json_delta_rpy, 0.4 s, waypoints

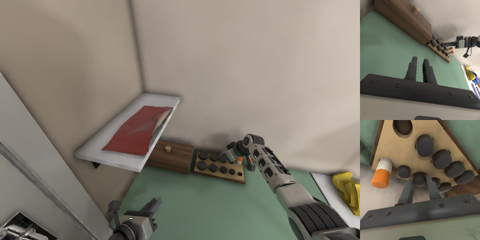R 608 -232 49, 38 28 -88, -60 80 0, 31. L 371 86 92, 81 -45 -37, -24 -84 49, 15. Base. Head 0 34. Camera 128 0 615, 83 0 -56, 0 -100 0

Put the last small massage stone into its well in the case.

{"right": {"position": {"x": 0.0, "y": 0.0, "z": -6.0}, "grip": 0.24}, "left": {"position": {"x": 0.1, "y": -0.7, "z": -0.7}, "rotation": {"roll": 0.0, "pitch": 0.1, "yaw": 0.0}}, "base": {"forward": -0.7, "left": -0.1, "turn_left": 0.0}, "head": {"pan": 0.2, "tilt": 0.0}}
